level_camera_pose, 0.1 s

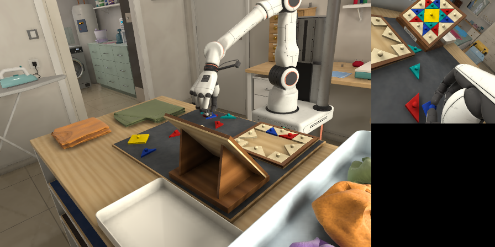R 68 453 1103, 1 100 1, -49 1 -87, 0, tips 24 50 154, 26 80 157, 9 63 94, -15 59 84, -31 58 76. Base. Camera 510, -4 40 92, 99 10 0
R517613526501600501451501413000t500500500i500500500m500500500r500500500l500500500 B500500500

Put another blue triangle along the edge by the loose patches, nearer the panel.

R521613520500600501438501421000t500502499i500498499m500499501l501500500
